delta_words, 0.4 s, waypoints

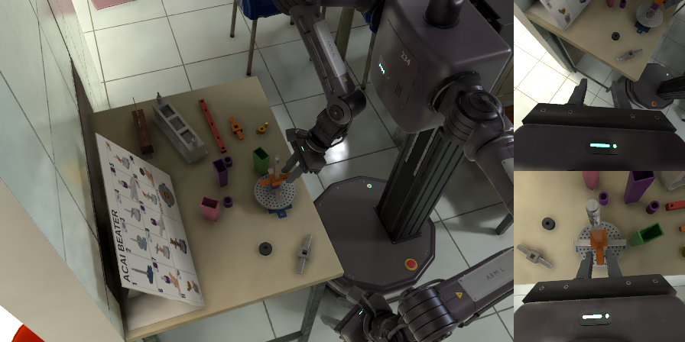R 91 1135 764, -48 86 -15, -31 -1 95, 24. L 171 1056 356, -46 77 45, 70 0 71, 44. Base. Camera 1240, 0 83 56, 100 0 0

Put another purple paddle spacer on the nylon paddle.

R right 19 up 50 away 15 ccw 2 L right 0 tipaway 0 B500500500
